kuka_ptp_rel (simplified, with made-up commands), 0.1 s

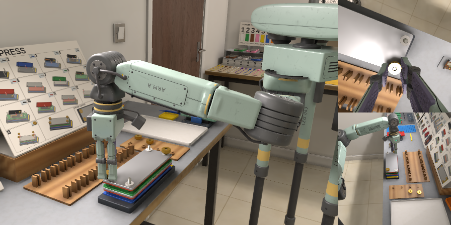R joints -38 101 79 91 79 100 165, 756 -77 935, 0 0 -100, 65 76 0, 24. Torso joints 617. Base. Camera 1034 572 1306, -54 -78 -31, -83 56 3

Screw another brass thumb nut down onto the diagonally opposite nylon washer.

GRIP(12.3)
